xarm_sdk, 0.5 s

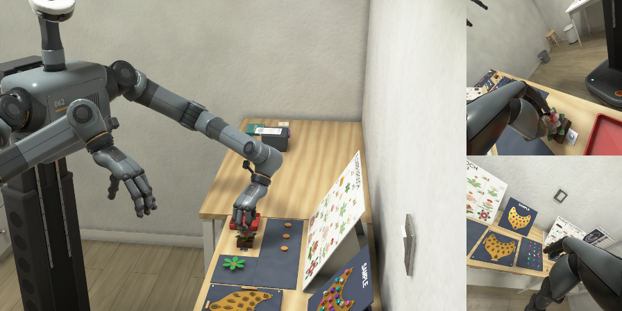R 540 -238 356, 0 0 -100, 100 0 0, 96, tips 17 -13 122, 29 106 123, 6 107 125, -18 107 121. L 547 249 63, 0 1 -100, 10 99 1, 19, tips 16 -29 124, 25 -64 125, 6 -65 124, -13 -40 67. Base. Camera 1413 -1120 967, -51 77 -38, 84 55 -2
right.set_servo_cartesian([539.6, -238.1, 356.4, 180.0, 0.0, 90.0])
right.set_gripper_position(850)
right.move_thumb(16.8, -12.7, 121.9)
right.move_index(29.1, 106.0, 123.5)
right.move_middle(5.6, 107.0, 124.6)
right.move_ring(-18.0, 106.8, 121.1)
left.set_servo_cartesian([546.6, 248.9, 63.1, 179.5, -0.1, 174.3])
left.set_gripper_position(170)
left.move_thumb(16.5, -28.8, 124.1)
left.move_index(25.1, -64.4, 124.9)
left.move_middle(5.6, -64.6, 124.4)
left.move_ring(-13.1, -40.1, 66.8)
base.move(0.0, 0.0, 0.0)

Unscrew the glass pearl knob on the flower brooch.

right.set_servo_cartesian([539.7, -238.6, 356.3, 180.0, 0.0, 90.0])
left.set_servo_cartesian([549.6, 248.9, 63.7, 180.2, -0.3, 137.6])
left.set_gripper_position(174)
left.move_thumb(16.6, -28.3, 124.0)
left.move_index(25.5, -64.4, 124.9)
left.move_middle(5.6, -64.7, 125.2)
left.move_ring(-13.1, -40.1, 66.2)
base.move(0.0, 0.1, 0.0)
